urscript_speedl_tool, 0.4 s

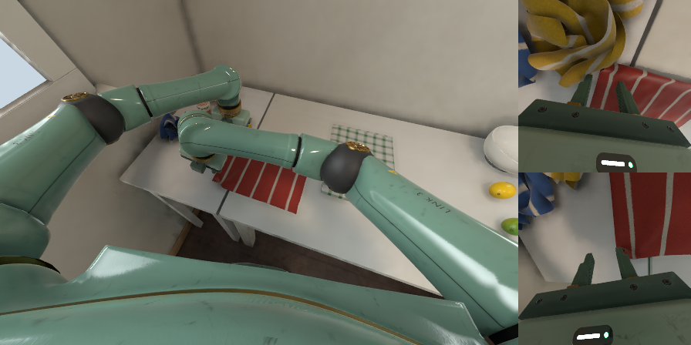R -163 459 287, -21 95 22, 92 27 -30, 40. L -88 479 417, -1 100 -4, 95 0 -32, 44. Base. Head 8 60. Camera 523, 0 87 50, 100 0 0

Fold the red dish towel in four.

speedl(in_tool([0.009, 0.079, -0.008, -0.51, 0.04, 0.01]), a=5) # right
rq_move(170) # right
speedl(in_tool([-0.001, 0.001, 0.002, 0.00, 0.00, 0.00]), a=5) # left
rq_move(154) # left
set_base([0.000, 0.000, 0.000])
set_head([0.00, 0.00])
